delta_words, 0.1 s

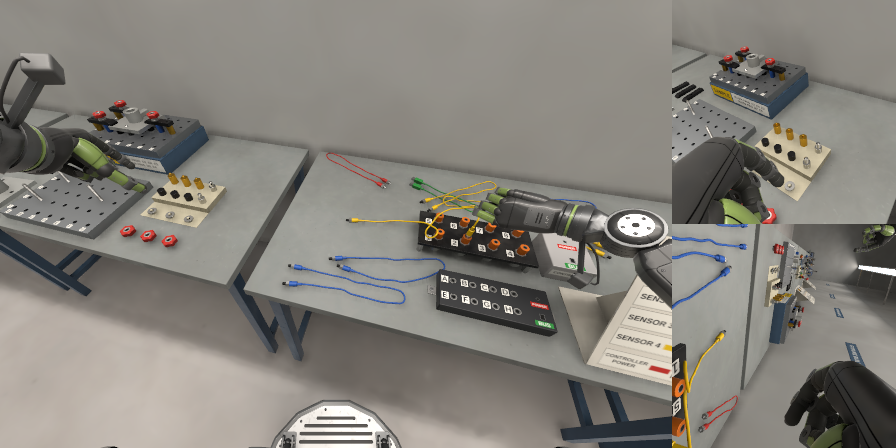R 347 412 420, -8 49 87, -99 -10 -4, 13, tips 17 27 106, 17 67 108, 6 43 74, -10 40 66, -21 39 60. L -363 282 371, 36 88 30, 64 0 -76, 48, tips 15 -4 124, 15 -90 125, 7 -44 75, -10 -40 66, -21 -39 59. Base. Head 0 48. Camera 619, 0 74 67, 100 0 0

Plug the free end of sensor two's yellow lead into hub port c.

R left 18 up 5 away 10 tipnear 5 cw 5 tipleft 5t500500500i500500500m500500499r500500499l500500500 L right 0 close 1t500500500m500500500r500500500l501500500 B500500500 E500500
